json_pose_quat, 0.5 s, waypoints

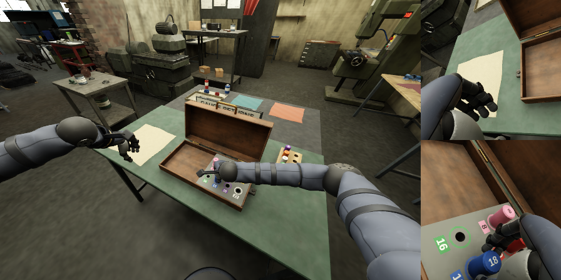R 529 -36 77, 1 3 -100, 100 9 1, 28, tips 15 25 125, 24 68 126, 6 68 125, -10 43 56, -22 41 51. L 501 302 274, 0 0 -100, -100 0 0, 34, tips 15 -22 124, 21 -72 125, 4 -71 125, -13 -73 122, -28 -74 109. Base. Head 0 42. Camera 134 1 680, 74 0 -67, 0 -100 0
{"right": {"position": [0.529, -0.036, 0.077], "rotation": [0.004, -0.675, -0.738, -0.014], "gripper": 0.028, "thumb": [0.015, 0.025, 0.125], "index": [0.024, 0.068, 0.126], "middle": [0.006, 0.068, 0.125], "ring": [-0.010, 0.043, 0.056], "little": [-0.022, 0.041, 0.051]}, "left": {"position": [0.501, 0.302, 0.274], "rotation": [0.000, -0.706, 0.708, 0.000], "gripper": 0.034, "thumb": [0.015, -0.022, 0.124], "index": [0.021, -0.072, 0.125], "middle": [0.004, -0.071, 0.125], "ring": [-0.013, -0.073, 0.122], "little": [-0.028, -0.074, 0.109]}, "base": [0.000, 0.000, 0.000], "head": [0.003, 0.733]}

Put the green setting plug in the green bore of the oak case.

{"right": {"position": [0.529, -0.036, 0.078], "rotation": [0.003, -0.675, -0.738, -0.014], "gripper": 0.040, "thumb": [0.015, 0.019, 0.125], "index": [0.024, 0.074, 0.125], "middle": [0.006, 0.074, 0.125], "ring": [-0.010, 0.041, 0.062], "little": [-0.021, 0.039, 0.058]}, "left": {"thumb": [0.015, -0.023, 0.124]}, "head": [0.005, 0.733]}
